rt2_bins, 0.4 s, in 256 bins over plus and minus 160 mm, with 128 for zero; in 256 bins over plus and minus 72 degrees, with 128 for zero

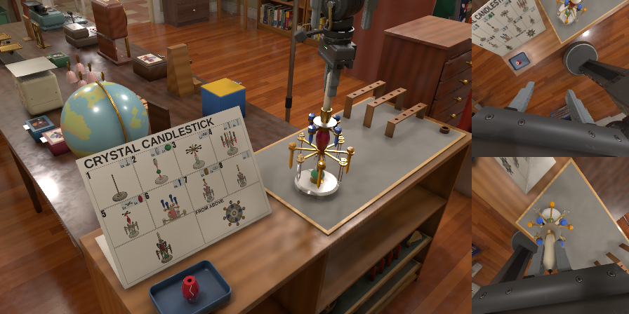R 544 12 316, 0 0 -100, 75 -66 0, 19. L 399 303 570, 0 0 -100, -82 -58 0, 62. Camera 132 850 728, 54 -63 -56, -76 -65 -1

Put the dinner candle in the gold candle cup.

0 127 128 120 128 128 128 221 128 128 128 128 128 128 110
